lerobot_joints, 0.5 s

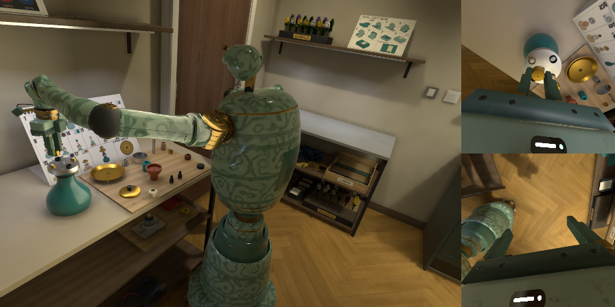R joints 91 14 87 122 53 122 3, 192 -568 175, 0 0 -100, 0 -100 0, 110. L joints 121 64 -110 67 137 -114 68, 523 530 246, 0 -1 -100, 48 -88 1, 25. Torso joints 278. Base. Camera -384 918 716, 44 -78 -44, -83 -54 13
{"right_j1.pos": 91.3, "right_j2.pos": 14.4, "right_j3.pos": 87.3, "right_j4.pos": 121.5, "right_j5.pos": 52.6, "right_j6.pos": 122.0, "right_j7.pos": 2.5, "right_grip.pos": 100, "left_j1.pos": 121.1, "left_j2.pos": 64.1, "left_j3.pos": -109.6, "left_j4.pos": 67.0, "left_j5.pos": 136.8, "left_j6.pos": -114.3, "left_j7.pos": 67.8, "left_grip.pos": 23, "t1.pos": 277.6, "forward.pos": 0.0, "left.pos": 0.0, "turn_left.pos": 0.0}

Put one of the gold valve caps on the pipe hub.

{"right_j1.pos": 91.3, "right_j2.pos": 14.4, "right_j3.pos": 87.4, "right_j4.pos": 121.5, "right_j5.pos": 52.6, "right_j6.pos": 122.0, "right_j7.pos": 2.5, "right_grip.pos": 100, "left_j1.pos": 118.3, "left_j2.pos": 64.9, "left_j3.pos": -109.8, "left_j4.pos": 64.7, "left_j5.pos": 134.4, "left_j6.pos": -110.4, "left_j7.pos": 68.8, "left_grip.pos": 0, "t1.pos": 277.6, "forward.pos": 0.1, "left.pos": -0.2, "turn_left.pos": 0.0}
